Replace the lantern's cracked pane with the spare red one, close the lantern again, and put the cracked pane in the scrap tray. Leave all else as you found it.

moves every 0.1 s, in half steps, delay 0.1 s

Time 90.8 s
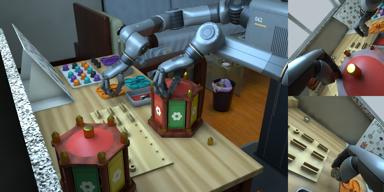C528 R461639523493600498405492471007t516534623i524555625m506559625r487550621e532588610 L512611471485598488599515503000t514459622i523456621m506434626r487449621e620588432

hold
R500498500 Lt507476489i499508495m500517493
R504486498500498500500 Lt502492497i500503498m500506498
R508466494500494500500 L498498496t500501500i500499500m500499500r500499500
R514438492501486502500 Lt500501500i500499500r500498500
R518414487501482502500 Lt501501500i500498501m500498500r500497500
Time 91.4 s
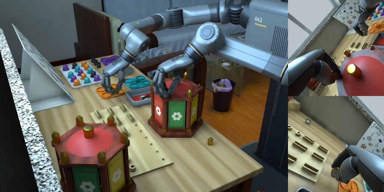C528 R463634523493600497406492467007t516534623i524555625m506559625r487550621e532587610 L511611470485598488599515503001t513462622i523455621m506433627r487449621e620588432

R522402486500480500500 Lt500501499i500497500m500498499r500497500
R525402487499478498500t506525490 L499496498t501505500i501491501m500495499r499493500
R535406480500476500500 L499484498t502511501i502478503m500492499r499488500
R548416476500476500500 L501468497t503515501i503472503m500491499r498483500
R570438471500476500500 L508452494i503471502m500495499r499486500
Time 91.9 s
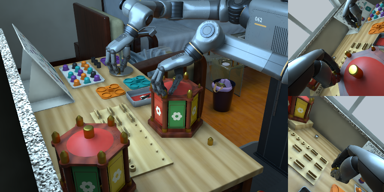C528 R469611519492600496414491450007t517534623i524555625m506559625r487550621e531578612 L511609470485598488599515503012t514467623i524448621m506428626r486442621e620587432

R586462466500474500500t505526489i499482492e502496504 L522448490502502499500t502507500i501486500m500500499r499491500
R594484465500476500500e501506502 L551466477i500498501m500503500
R597496463498478501500t505529488i498481491m500489495 L576488464504500498500i500505501m500504500e577490466
R599502462500478500500t505531486i498479490 L590502455505498496500e592486465
R596500464500478500500t505533485i498478489m500488494 L593504454505500496500m500502500
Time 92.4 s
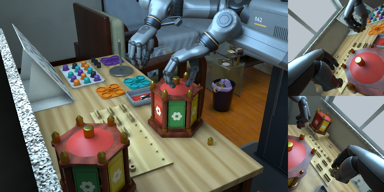C528 R495602509493600494429490431007t517534623i524555625m506559624r487550621e532576614 L524600464486598490599515503036t517479623i526426625m506426625r485427621e629583427

R581504470500480500500t506533484 L591514455505500496500
R565506478499484498500t506534484i498477489m500487494 L586528457506500495500
R540516486 L563558470506500495500
R520524491 L538586481506500495500
R505518496500498500500 L516600491506500495500
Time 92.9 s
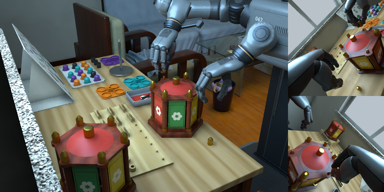C528 R513605502494600493439490422006t516534623i524554625m506559625r487550621e531578612 L545610454489599495599511504035t517479623i526428625m506427625r485427621e657580422

R500506500 L503604497505500496500
L500604500503500497500
L500594500504500498500
L500572500
L500546500
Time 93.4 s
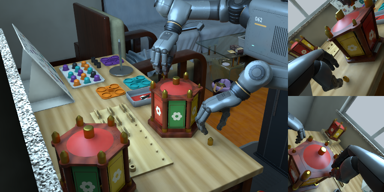C528 R513606502494600493439490421006t516534623i524554625m506559625r487550621e531578612 L546634453492600499600508504035t517479623i526428625m506427625r485427621e661591424

L502522499
hold
L500500500
hold
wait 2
R501504502499500498500 L503512501t500496500i500505500m500505500r500505500
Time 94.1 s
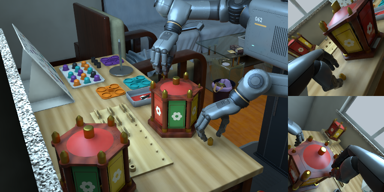C528 R513606502494600493439491421006t516534623i524554625m506559625r487550621e531578612 L546641453492600499600508504035t517479623i526428625m506427625r485427621e661594425

R501508502498500496500 L503526501500498500500
R501512502 L503532501m500505500
R501516502 L503528501t500497500i500505500m500505500r500505500
R500518500 L503518501t500497500i500505500m500505500r500505500
R500516500 Lm500505500e497494499
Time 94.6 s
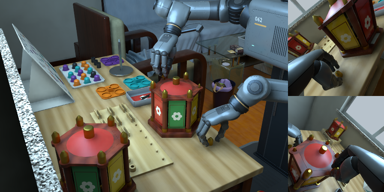C528 R513608502496600492439491421006t516534623i524554625m506559625r487550621e532580613 L547646453492600499600508505026t517475623i525432625m506432625r486432621e662597426

R500514500 Lt500497500i500505500m500506500r500505500
R500516500t508534483m500486493 Lt500497500i500505500m500505500r500505500
R500522500 L500500500t500496500i500505500m500506500r500505500
R500526500 Li499505500m500506500r500505500
Lt500496500i500505500m500506500r500505500
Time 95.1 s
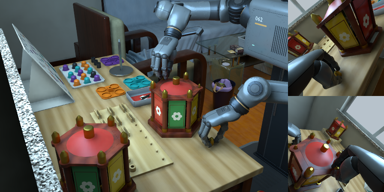C528 R513611502495600491439490421006t516534623i524554625m506559624r487550621e532581613 L547647453492600499600508505015t517471623i525440625m506440625r486440621e662596425

R498520501t502530485 Lt500499500i500501500m500501499r501506500
R496504506503502497500t500529485m500486495r500499500 Lt501486496i499507497m500504498r500505500
R496496506m500487495 Lt503472489i499514493m500507495
R496494506 Lt505463482i498520490m500511494
R494494507m500485494 L499496503t505468486i499518492
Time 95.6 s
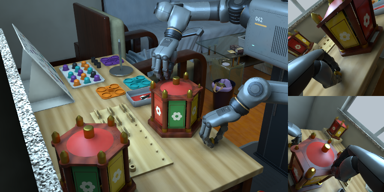C528 R514612501496600492439492421000t522541621i524550623m506560625r487550621e532581612 L547648453492600499600508505008t516468623i524443624m506444625r487448621e662596425

R494494507t501529484i498481490r500499500 L499480503t504476491i499515494m500510496r500502500
L499466503t504478492
Rt501530484 L499460503499500498500t504477491r500501500
L499462503
Ri498480490 L499474503
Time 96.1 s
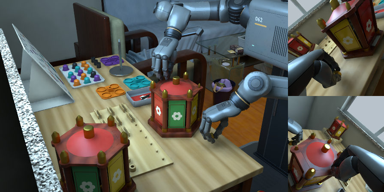C528 R514612502497600492439492421000t522541621i524551624m506560626r487549621e532581613 L547642453492600499600508505007t516466622i524443624m506443625r487449621e661594425

L501490502
Ri498479489m500484493r500499500
R495494504 L502500499
Ri498479489m500485493 L500498500
R495496504t498516492i499491495m500494496r499509501 L501484502
